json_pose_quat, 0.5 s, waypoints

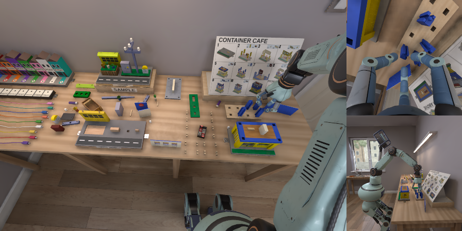R 492 -219 864, 0 0 -100, 100 -1 0, 32, tips 0 -24 146, 21 12 146, -21 12 147. Base. Camera 45 213 1448, 54 2 -84, 4 -100 0
{"arm": {"position": [0.492, -0.219, 0.864], "rotation": [0.001, -0.711, -0.703, -0.001], "gripper": 0.032, "thumb": [0.000, -0.024, 0.146], "index": [0.021, 0.012, 0.146], "middle": [-0.021, 0.012, 0.147]}, "base": [0.000, 0.000, 0.000]}

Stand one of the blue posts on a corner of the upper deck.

{"arm": {"position": [0.492, -0.219, 0.835], "middle": [-0.021, 0.012, 0.146]}}
